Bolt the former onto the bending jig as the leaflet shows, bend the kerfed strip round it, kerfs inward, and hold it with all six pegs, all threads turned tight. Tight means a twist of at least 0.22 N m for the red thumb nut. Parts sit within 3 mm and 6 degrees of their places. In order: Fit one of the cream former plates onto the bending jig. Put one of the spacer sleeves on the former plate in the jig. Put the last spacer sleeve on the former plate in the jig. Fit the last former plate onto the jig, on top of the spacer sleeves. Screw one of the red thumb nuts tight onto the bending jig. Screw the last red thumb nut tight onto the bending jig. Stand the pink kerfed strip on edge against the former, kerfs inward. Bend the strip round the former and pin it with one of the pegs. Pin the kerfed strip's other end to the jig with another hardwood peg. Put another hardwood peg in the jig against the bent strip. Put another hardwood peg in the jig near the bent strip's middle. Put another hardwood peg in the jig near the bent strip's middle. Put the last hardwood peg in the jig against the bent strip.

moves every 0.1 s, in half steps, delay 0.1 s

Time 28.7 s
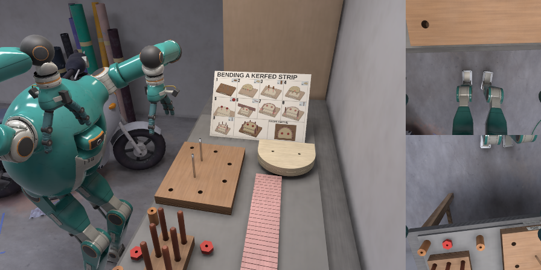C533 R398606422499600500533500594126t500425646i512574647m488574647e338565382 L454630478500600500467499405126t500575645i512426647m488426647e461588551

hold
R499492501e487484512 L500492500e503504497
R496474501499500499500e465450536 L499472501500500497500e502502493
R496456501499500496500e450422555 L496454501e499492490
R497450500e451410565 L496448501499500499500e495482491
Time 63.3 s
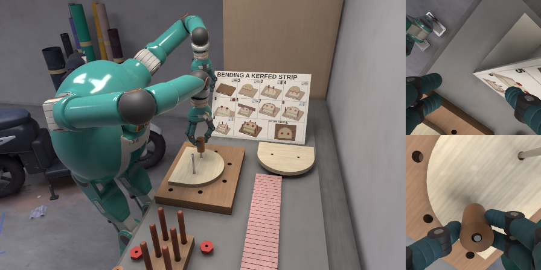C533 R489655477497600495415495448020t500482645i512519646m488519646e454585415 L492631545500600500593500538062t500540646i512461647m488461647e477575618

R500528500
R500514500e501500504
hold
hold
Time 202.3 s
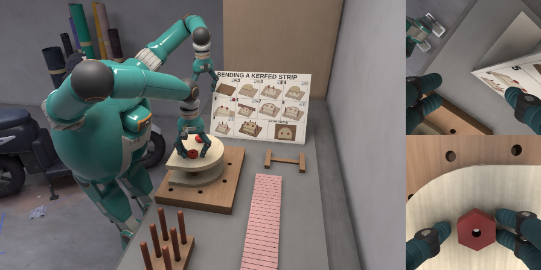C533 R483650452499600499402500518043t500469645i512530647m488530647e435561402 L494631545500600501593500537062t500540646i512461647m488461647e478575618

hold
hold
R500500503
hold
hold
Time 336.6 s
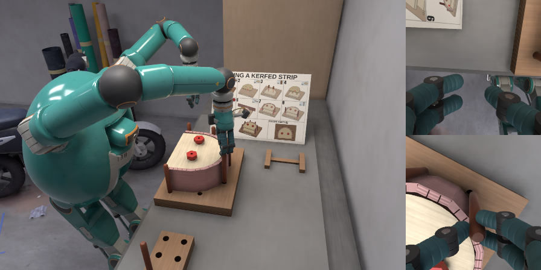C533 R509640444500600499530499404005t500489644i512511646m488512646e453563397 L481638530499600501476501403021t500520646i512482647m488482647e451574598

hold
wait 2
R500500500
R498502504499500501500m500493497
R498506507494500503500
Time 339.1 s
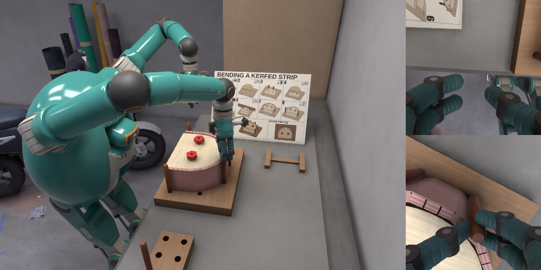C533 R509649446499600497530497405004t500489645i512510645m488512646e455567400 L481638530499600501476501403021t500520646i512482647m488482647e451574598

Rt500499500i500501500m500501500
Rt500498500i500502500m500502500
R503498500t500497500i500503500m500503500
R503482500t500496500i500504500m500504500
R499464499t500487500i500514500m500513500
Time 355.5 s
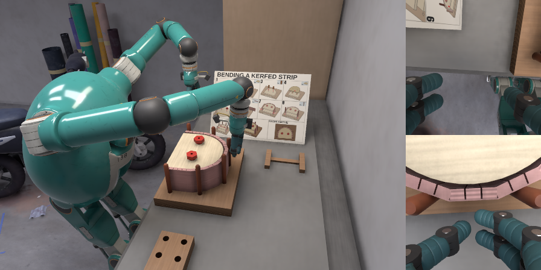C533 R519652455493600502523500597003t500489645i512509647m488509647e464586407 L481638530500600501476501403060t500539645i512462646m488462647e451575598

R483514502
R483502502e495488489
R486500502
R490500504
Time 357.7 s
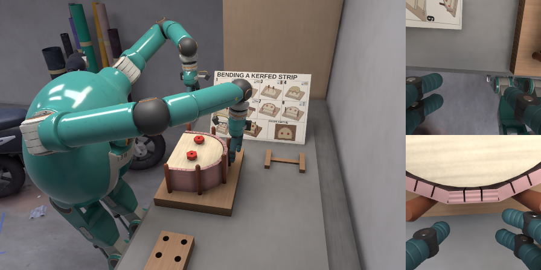C533 R519651455493600502523499597050t500467645i512537646m488531647e464586406 L481637530500600501476501403060t500539645i512462646m488462647e451574598

R491414503499500499500e487450507
R474418508499500496500
R452428513499500496500i500499500
R439442517499500496500
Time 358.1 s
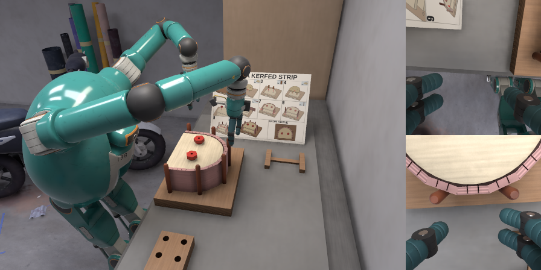C533 R516633456495600502523500597050t500466645i512534647m488533647e461576406 L481638530500600501476501403060t500539645i512462646m488462647e451575598

R437454518499500496500
R446466515499500496500
R459476512499500496500e483470488
R476486506
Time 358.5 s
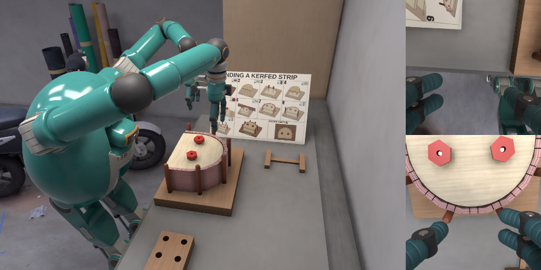C533 R504622459499600501523500597049t500466645i512533647m488533647e456568400 L481637530500600501476501403060t500539645i512462646m488462647e451575598

R491494503
hold
hold
hold
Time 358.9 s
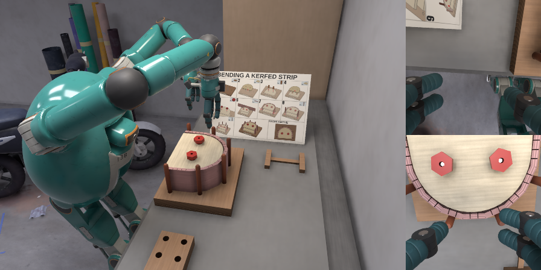C533 R500620460500600500523500597049t500466645i512533647m488533647e454565399 L481637530500600501476501403060t500539645i512462646m488462647e451575598

R493512510500488500500t500502500i500498500m500498500
R484528521500474500500t500506499i500496499m500495499
R475544532500460500500t500502500i500498500m500498500
R468556542500448500500t500499500m500501500
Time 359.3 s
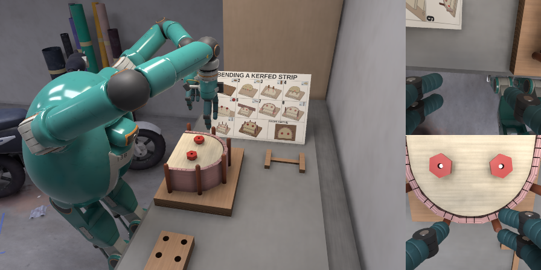C533 R499623462500600500513500599046t500468645i512532647m488531647e455566400 L481637530500600501476501403060t500539645i512462646m488462647e451575598

R463564548500440500500i500501500m500502500e518530516
R462566550501438499500e518528522
R471568539500450500500e515530516
R479562525500468500500
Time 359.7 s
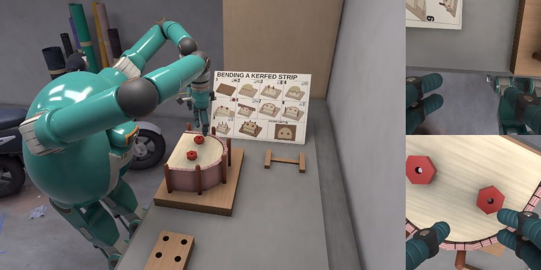C533 R491637472500600501470500595046t500468645i512531646m488531647e459573403 L481638530500600501476501403060t500539645i512462646m488462647e451575598

R490554512501484501500
R497538503
R500520500
R500506500
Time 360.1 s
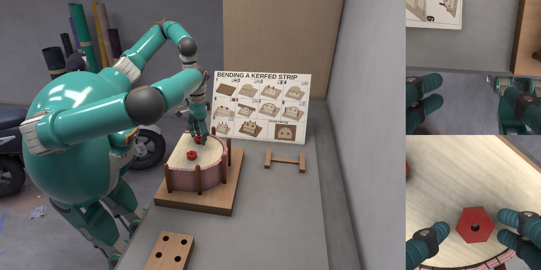C533 R488648475500600501456499590046t500468645i512532646m488531647e462579405 L481637530500600501476501403060t500539645i512462646m488462647e451575598

hold
hold
R500500500500508500500
R500500500500516500500
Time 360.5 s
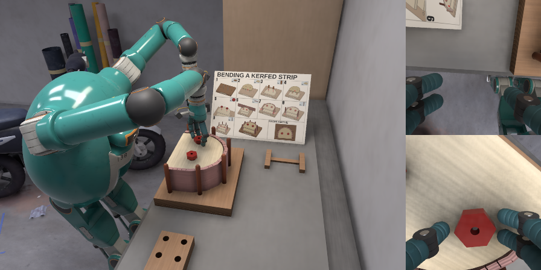C533 R488649476500600501457499590046t500468645i512532646m488531647e462579404 L481637530500600501476501403060t500539645i512462646m488462647e451575598

R500500500500524500500
R500500500500528500500
R500500500500532500500e497488503
R499500499500534500500
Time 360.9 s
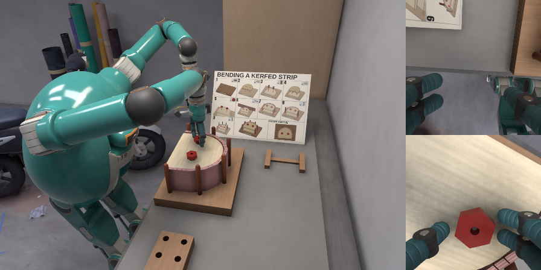C533 R488649476500600501474499597046t500468645i512532646m488531647e462579405 L481637530500600501476501403060t500539645i512462646m488462647e451575598

R500500500500532500500
R500498500500528500500
R500500500500522500500
R500500500500516500500
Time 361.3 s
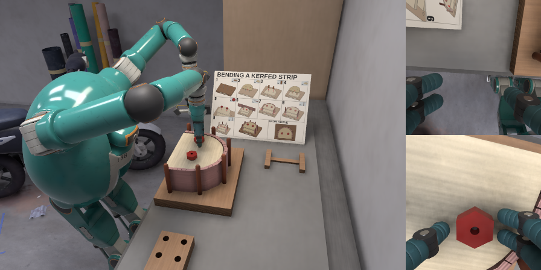C533 R488649475500600501497499600046t500468645i512532646m488531647e461577405 L481637530500600501476501403060t500539645i512462646m488462647e451575598

hold
hold
hold
R497500500500500500500t500508500i500492500m500492500
Rt500511500i500488500m500488500
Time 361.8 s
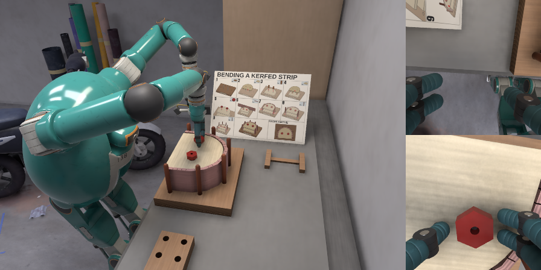C533 R488649475500600501502499600046t500468645i512532646m488531647e461577405 L481637530500600501476501403060t500539645i512462646m488462647e451575598

Rt500505500i500496500m500496500
Rt500505499i500496499m500496499
Rt500513496i500490497m500491497
R500500500500502500500t500521492i500484495m500484495
Rt500520492i500484495m500484495
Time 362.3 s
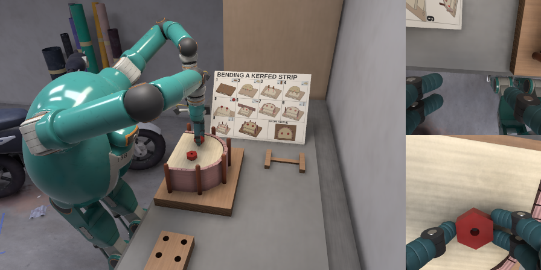C533 R487649475500600501502499600031t500476645i512525646m488524646e461577405 L481637530500600501476501403060t500539645i512462646m488462647e451575598

R500500500500504500500t500521492i500482495m500483495
R500500500500514500500
R499500501500524500500
R497500500500530500500t500520492i500483495m500484495
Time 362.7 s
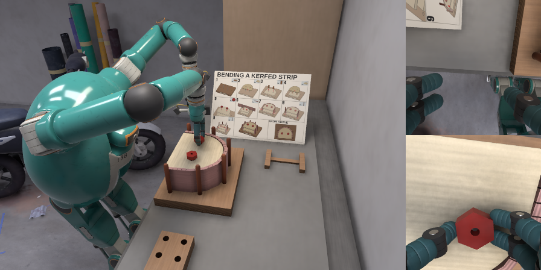C533 R487649475500600501508499600029t500477645i512524646m488523646e461576405 L481637530500600501476501403060t500539645i512462646m488462647e451575598

R497500500500530500500
R497500500500520500500t500519493i500484495m500486496
hold
Ri500485495
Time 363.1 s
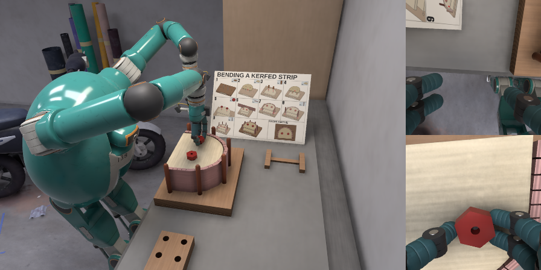C533 R487649475500600501525499597029t500477645i512523646m488522646e461576405 L481637530500600501476501403060t500539645i512462646m488462647e451575598

Rt500518493
R500500500500500500500m500487496
hold
hold
hold
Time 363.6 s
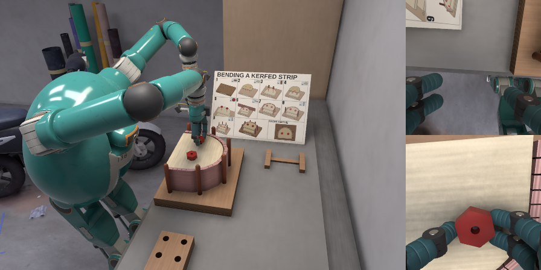C533 R488649475500600502524498597029t500477645i512524646m488522646e461576405 L481637530500600501476501403060t500539645i512462646m488462647e451575598

R497500500500506500500t500516495i500487496m500489497
R496500501t500507498i500494499m500495499
R496500501499504501500t500499500i500501500m500501500
R496498501t500498500i500502500m500502500
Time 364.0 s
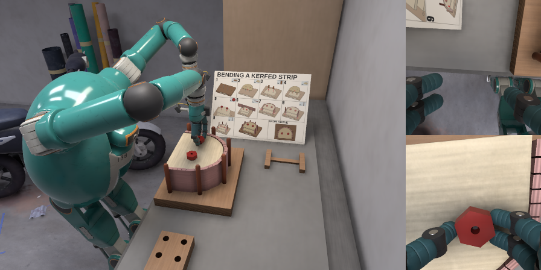C533 R488649475501600501525498597030t500476645i512524647m488523646e461576405 L481637530500600501476501403060t500539645i512462646m488462647e451575598

R496484501t500497500i500503500m500503500
R499468499t500497500i500504500m500503500
R496462484500504500500t500494500i500505500m500506500
R491468467500506500500
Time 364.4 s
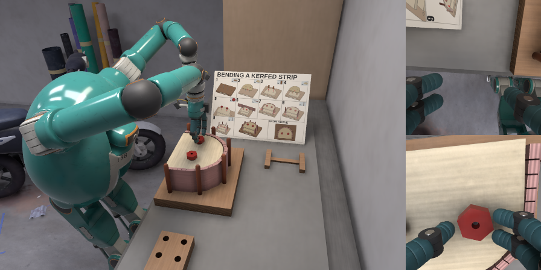C533 R487644475500600501527499596038t500472645i512528647m488527647e460574405 L481637530500600501476501403060t500539645i512462646m488462647e451575598

R486480444500510500500
R482492426500512500500e472484433
R480500420499514501500i500501500
R478504427499514501500
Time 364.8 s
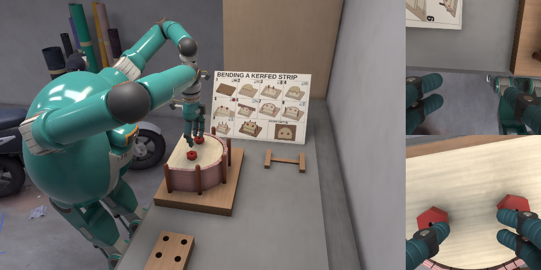C533 R484640461500600501534499594046t500468645i512531647m488531647e456571394 L481637530501600500476501403060t500539645i512462646m488462647e451575598

R483522447499510501500
R492532469
R498534486499502501500
R499530496
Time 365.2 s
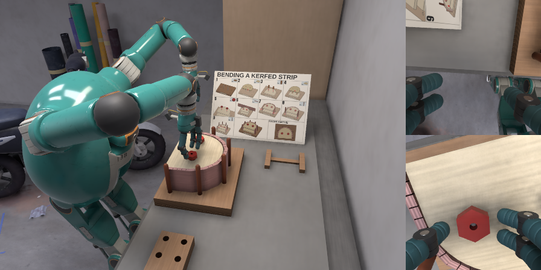C533 R481646451500600500540500592046t500468645i512531647m488531647e451572383 L481637530500600501476501403060t500539645i512462646m488462647e451574598

R500518500
R500506500
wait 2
R503500500500498500500
R504500499500494500500
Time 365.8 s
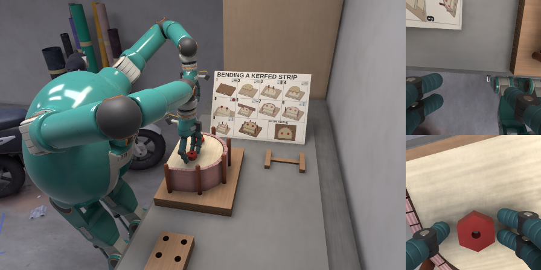C533 R481649451500600500540500592046t500468645i512531647m488531647e452574383 L481637530500600501476501403060t500539645i512462646m488462647e451574598

R503500500500492500500
R503500500500494500500
hold
hold
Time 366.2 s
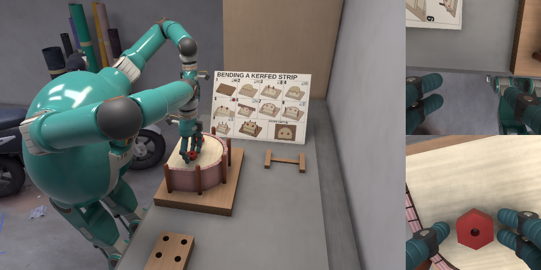C533 R481649451500600500536500593046t500468645i512531647m488531647e452574383 L481637530500600501476501403060t500539645i512462646m488462647e451574598

hold
Rt500508500i500491500m500492500
Rt500502500i500498500m500498500
Rt500509498i500493498m500493498
Rt500505500i500495500m500495500
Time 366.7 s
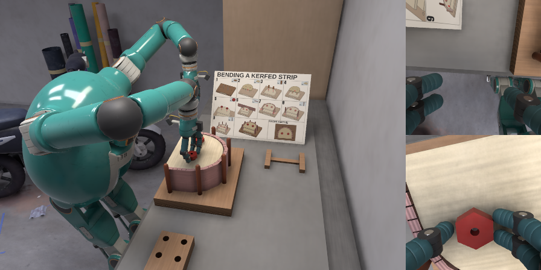C533 R482649451500600500536500593038t500472645i512527647m488527647e452575383 L481637530500600501476501403060t500539645i512462646m488462647e451574598

hold
Rt500500501i500500501m500501500
R500500500t500509497i500494498m500494498
Rt500518493i500488496m500488496
Rt500522491i500484494m500484495
Ri500485495
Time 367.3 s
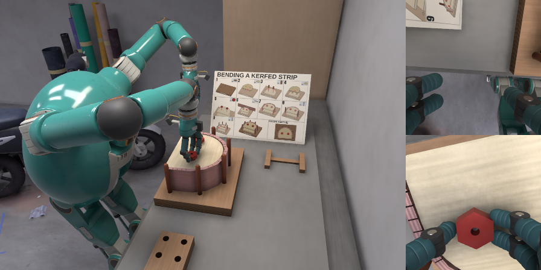C533 R481649451500600500536500593030t500476645i512523646m488523646e452574383 L481637530500600501476501403060t500539645i512462646m488462647e451574598

Rt500522492i500484495m500484495
R500498500500498500500
hold
Ri500483495
hold
R499500501500502500500
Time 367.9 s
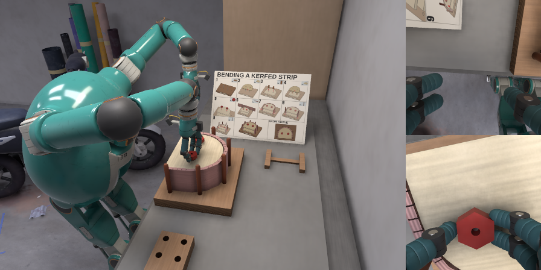C533 R481649451500600500535500594030t500476645i512523646m488523646e452575383 L481637530500600501476501403060t500539645i512462646m488462647e451574598

R499500501500510500500e498490504
R499498501500518500500
R500498500500526500500
R500500500500532500500
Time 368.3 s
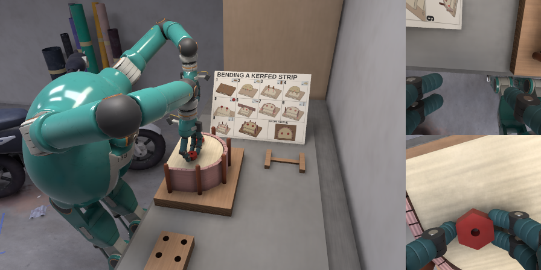C533 R481649451500600500544500590029t500477645i512522646m488524646e452573383 L481638530500600501476501403060t500539645i512462646m488462647e451575598

R500500500500526500500t500520492i500486495
hold
hold
R503498497500504500500t500514495i500491497m500487496
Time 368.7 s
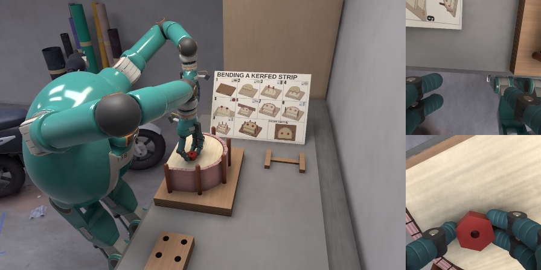C533 R481649451499600501556500583028t500477645i512521646m488524646e452573383 L481637530501600501476501403060t500539645i512462646m488462647e451575598

Rt500505499i500497499m500496499
Rt500499500i500501500m500501500
R503496497t500498500i500502500m500502500
R503482497499500499500t500497500i500503500m500503500
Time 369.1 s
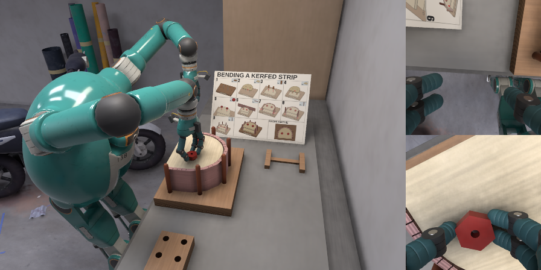C533 R481648451499600501557500582031t500475645i512522646m488526646e452573383 L481637530500600501476501403060t500539645i512462646m488462647e451575598

R503462497t500496500i500504500m500503500
R501438499500500500500t500492500i500509500m500506500
R500424500e483464500
R499418501e481462507
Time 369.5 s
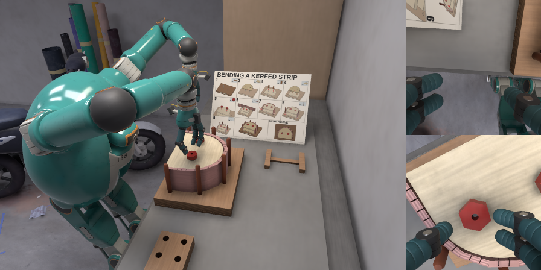C533 R482638451500600500557500582043t500469645i512529646m488531646e450569383 L481637530500600501476501403060t500539645i512462646m488462647e451575598

R499420501e482466504
R500438500e484472504
R500456500e491482505
R500478500e498494504
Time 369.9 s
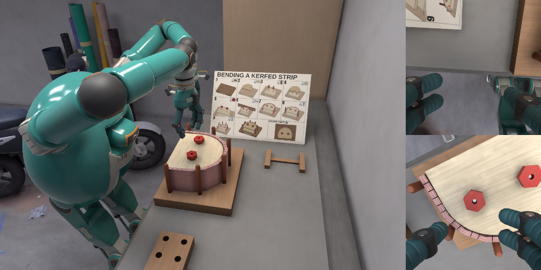C533 R482623451500600500557500582049t500466645i512533646m488533646e446562384 L481637530501600501476501403060t500539645i512462646m488462647e451575598

Re497496500
hold
hold
hold
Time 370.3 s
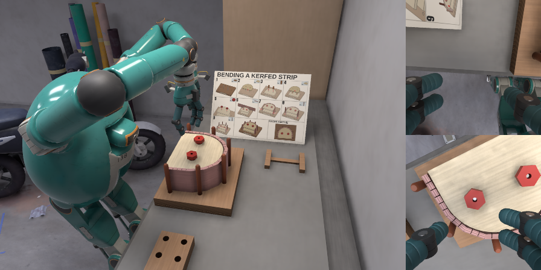C533 R482621451500600500557500582049t500466645i512533646m488533646e446560384 L481637530500600501476501403060t500539645i512462646m488462647e451575598

hold
hold
hold
hold
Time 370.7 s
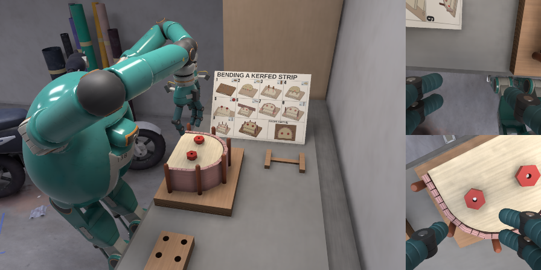C533 R482621451500600500557500582049t500466645i512533646m488533646e445560384 L481637530500600501476501403060t500539645i512462646m488462647e451575598

hold
hold
hold
hold
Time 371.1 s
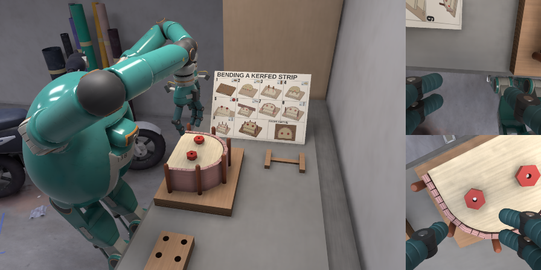C533 R482621451500600500557500582049t500466645i512533646m488533646e446560384 L481637530500600501476501403060t500539645i512462646m488462647e451575598

done
